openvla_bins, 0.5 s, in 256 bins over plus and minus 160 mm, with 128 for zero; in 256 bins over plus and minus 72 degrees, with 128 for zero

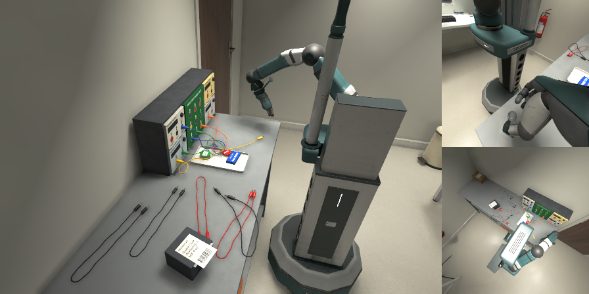R 296 -198 1575, 45 51 73, 13 77 -62, 11, tips 18 28 106, 17 65 108, 7 43 75. Base. Camera 857, 0 -81 -58

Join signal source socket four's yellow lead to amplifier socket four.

72 187 76 115 121 92 30 128 128 128 128 128 128 128 128 128 128 128 128
